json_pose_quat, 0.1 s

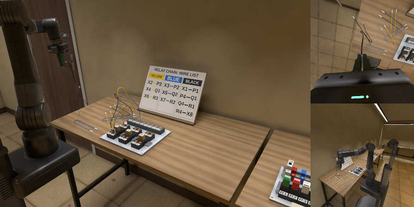R 413 266 362, 8 3 -100, 34 -94 0, 5. Base. Camera -372 -1022 677, 73 56 -39, 59 -80 -5
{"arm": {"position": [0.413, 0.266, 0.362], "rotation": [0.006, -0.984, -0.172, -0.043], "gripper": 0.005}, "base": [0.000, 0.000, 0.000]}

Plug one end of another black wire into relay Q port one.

{"arm": {"gripper": 0.000}}
